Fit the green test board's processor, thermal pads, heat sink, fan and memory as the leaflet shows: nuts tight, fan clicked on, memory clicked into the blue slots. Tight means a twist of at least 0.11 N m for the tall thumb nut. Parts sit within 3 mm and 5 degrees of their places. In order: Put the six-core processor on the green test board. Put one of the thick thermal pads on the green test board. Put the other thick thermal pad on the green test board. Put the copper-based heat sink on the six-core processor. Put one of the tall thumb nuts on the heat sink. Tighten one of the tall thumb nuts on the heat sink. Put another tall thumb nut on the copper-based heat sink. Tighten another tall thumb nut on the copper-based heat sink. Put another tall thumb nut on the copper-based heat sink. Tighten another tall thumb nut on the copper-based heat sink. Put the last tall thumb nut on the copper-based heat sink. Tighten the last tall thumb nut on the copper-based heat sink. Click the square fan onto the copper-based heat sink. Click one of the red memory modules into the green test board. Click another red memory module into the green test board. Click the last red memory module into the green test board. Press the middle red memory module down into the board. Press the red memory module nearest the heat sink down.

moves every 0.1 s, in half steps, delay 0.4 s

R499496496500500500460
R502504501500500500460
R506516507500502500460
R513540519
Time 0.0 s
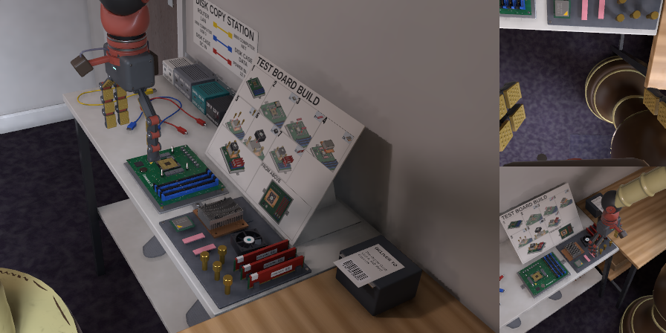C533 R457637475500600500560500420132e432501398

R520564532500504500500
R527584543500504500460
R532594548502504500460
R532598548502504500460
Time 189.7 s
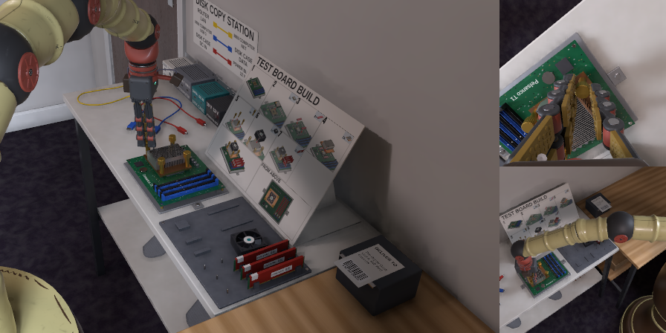C533 R446688565501600500514500599016e434574468

R500496498502628500500
R500496498502628500500
R500496500502628500500
R500496500502628500500
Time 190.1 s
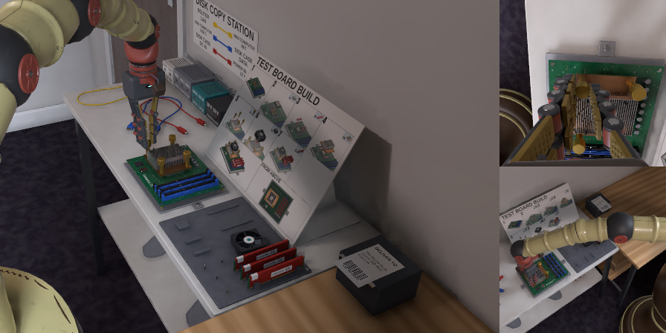C533 R446688564501600499586500551016e434575469

R500496500502628500500
R500496500502628500500
R502496500502628500500
R502496500502628500500
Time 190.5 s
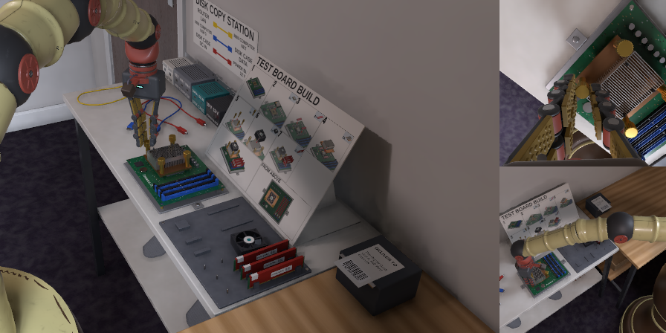C533 R446688564500600499594500466016e434575469

R502496500502628500500
R502496500502628500500
R501496498502630500500
R503496497500630500500
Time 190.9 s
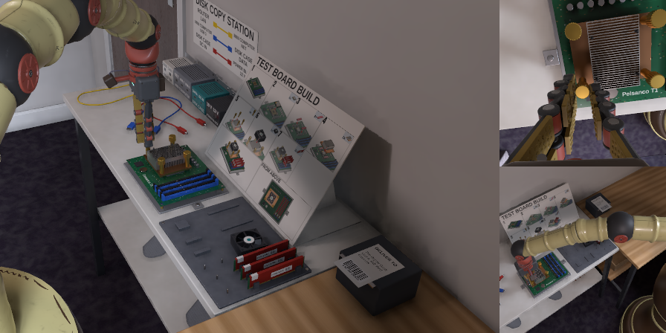C533 R446688564499600500534500406016e434575469

R503496497500628498500
R503494497500628498500
R501494498500620498510
R501494496502580500507
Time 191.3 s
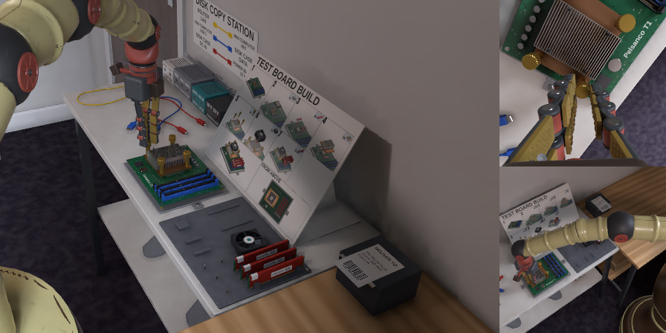C533 R445688565499600501448500415016e434574468

hold
hold
hold
R499498496
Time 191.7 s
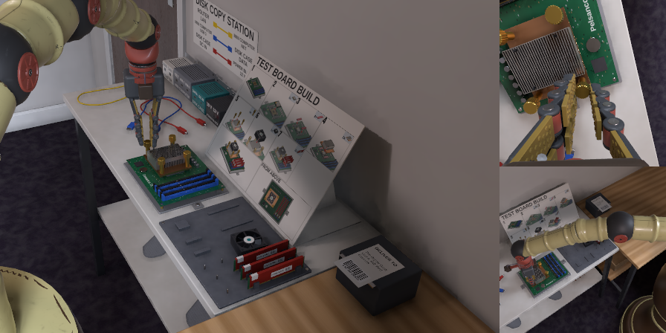C533 R446688565500600500402500482016e434574468

R499496496500492500500
R499496496500450500500
R499494496500404500500
R501496496500376500500
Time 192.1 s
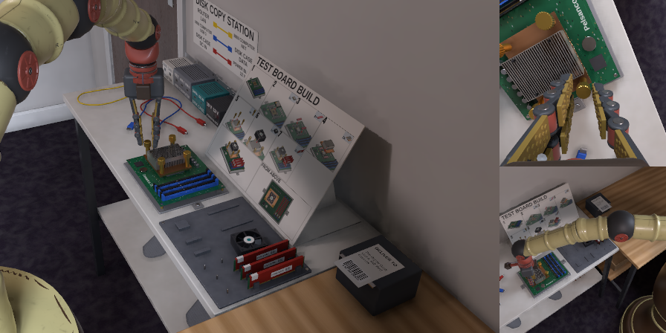C533 R446688565500600501401500488023e434574468

R501496496500372500500
R499496496500370500500
R499494496502370500500
R499494496502370500500
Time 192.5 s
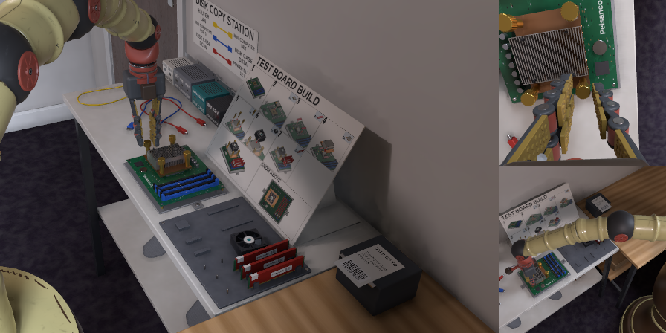C533 R446688565500600501415500448023e434574468

R499494496500370500500
R499496496500370500500
R500496498500370500500
R501494496500370500500
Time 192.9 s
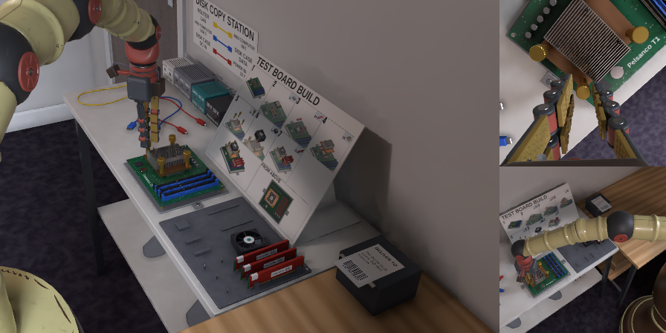C533 R446688565500600501487501401023e434574468

R501494496500370500500
R499494496500372500500
R499496496502372500500
R499496496502370500500
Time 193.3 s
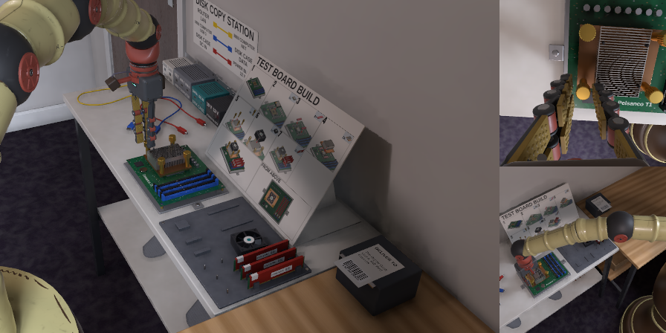C533 R446688565500600500570500428023e434574468

R499496496500370500500
R500494498500370500500
R499496496500370500500
R499496496502370500500
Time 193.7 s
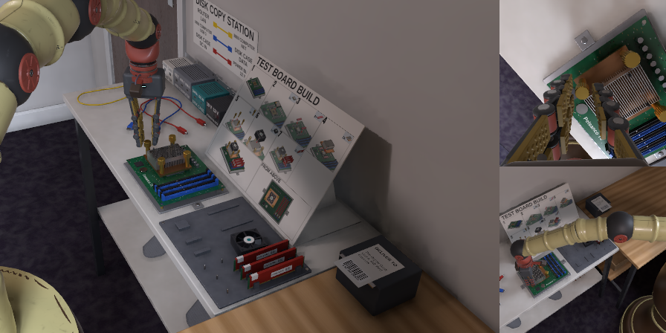C533 R446688565500600500600500509023e434575469

R499494496502370500477
R499494496500370500500
R499494496500378500500
R499496496500420500500
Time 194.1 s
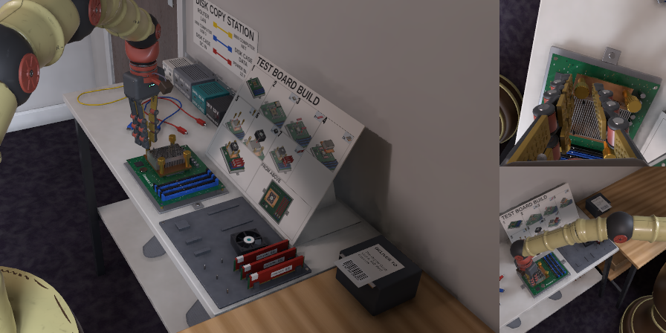C533 R446688565500600500554500584023e434575469

hold
hold
hold
hold
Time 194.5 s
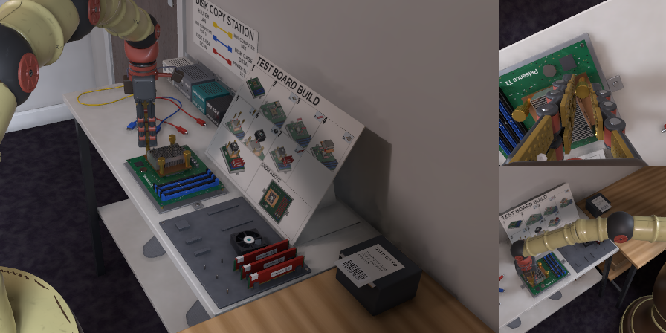C533 R446688565501600500472500596017e434575469

hold
R499496496502550500500
R499496496502598500500
R499496496500626500500
R499496496500628500500
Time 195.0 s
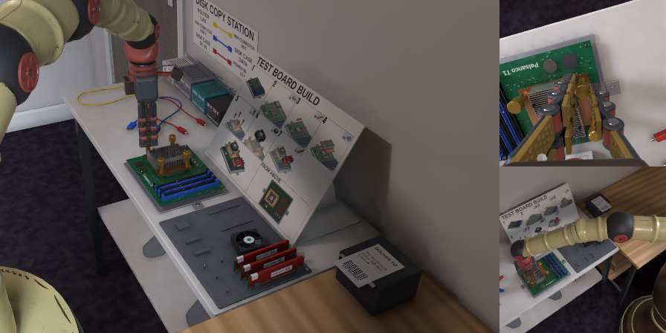C533 R446688565501600500467500594015e434574468

R499496496500630500500
R500496498500630500500
R500496498500630500500
R500496498500630500500
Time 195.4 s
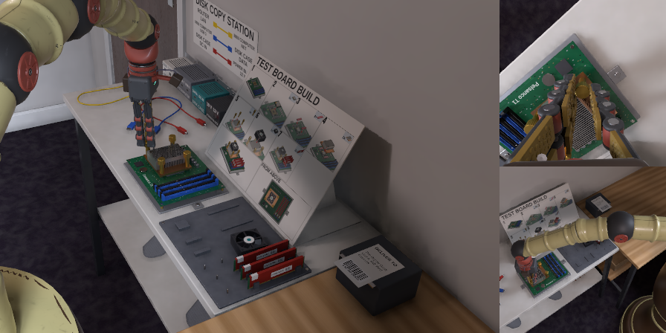C533 R446688565501600500520500598015e434574468

R500496498502630500500
R500496498502630500500
R500496498502630500500
R500496498502630500500
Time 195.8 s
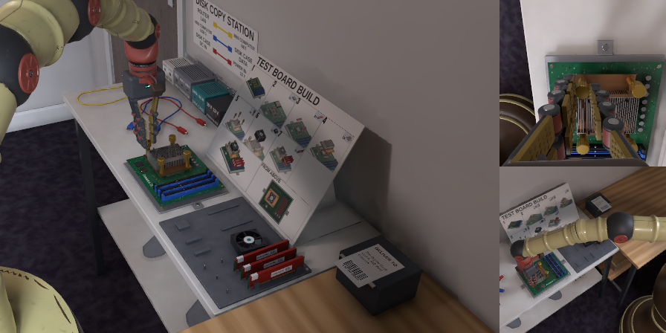C533 R446688565501600499589500546015e434575469

R500496498502630500500
R500494498502630500500
R501494498502630500500
R501494498502630500500
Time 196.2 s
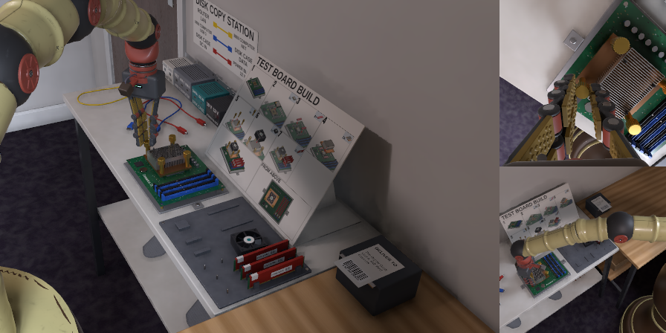C533 R446688564500600500591500459015e434575469

R501494498502628500500
R501494498502628500500
R501494498502630500500
R501494498500630500500
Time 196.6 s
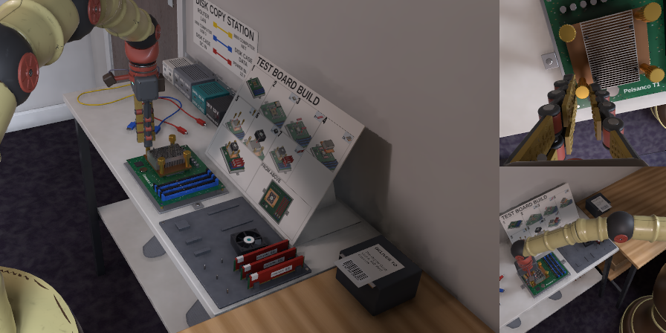C533 R446688564500600500525500403015e434574468

R501494498500630500500
R501494498500622500510
R501494498501580498507
R501494498500534498500
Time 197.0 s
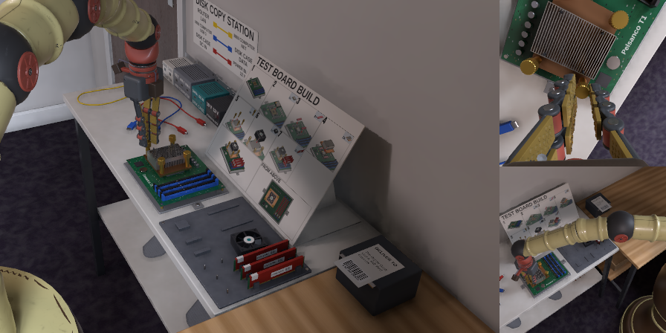C533 R446688565500600501440500420015e434574468

R501494498500506500500
hold
hold
R499496494502490500500
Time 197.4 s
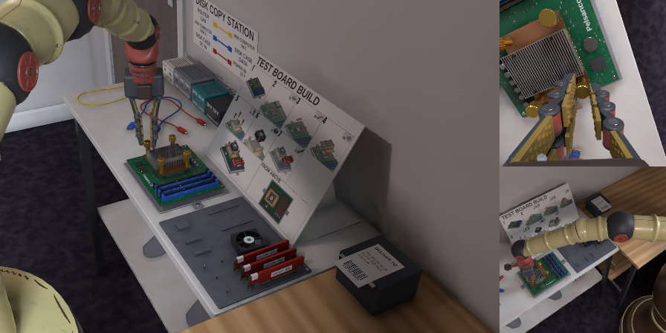C533 R446688565500600501401500485015e434574468

R499496494502450500500
R499496496500404500500
R499496496500376500500
R499496496500370500500
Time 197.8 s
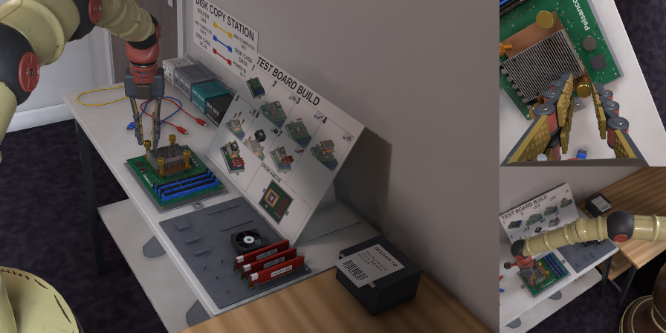C533 R446688565500600501401500488022e434574468

R499494496500370500500
R499494496500370500500
R501496496500370500500
R501496496502370500500
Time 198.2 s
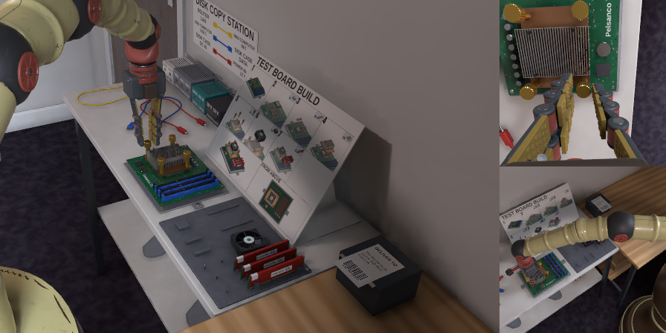C533 R446688565500600501421500438023e434574468

R501496496502372500500
R499494496500372500500
R499496496500370500500
R500496498500370500500
